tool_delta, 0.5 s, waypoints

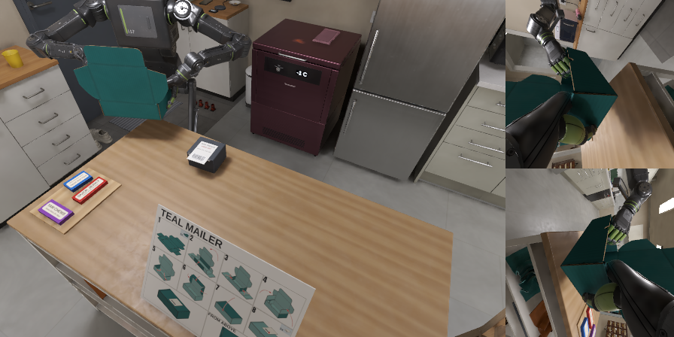R -605 715 1099, -2 77 -63, 99 -6 -11, 5, tips 15 42 124, 20 62 125, 4 63 123, -12 64 120, -27 76 109. L -356 717 1073, -11 77 -63, 99 5 -11, 5, tips 15 -42 124, 21 -61 124, 4 -62 125, -12 -63 121, -27 -66 109. Base. Camera 1702, 2 71 70, 100 -3 0

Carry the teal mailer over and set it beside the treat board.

R499501499500500500495t503515494i500495499m500495499r501498500l500500500 L500497500501500500495t502484493i500506498m500502500r501501500l500500500 B544411596
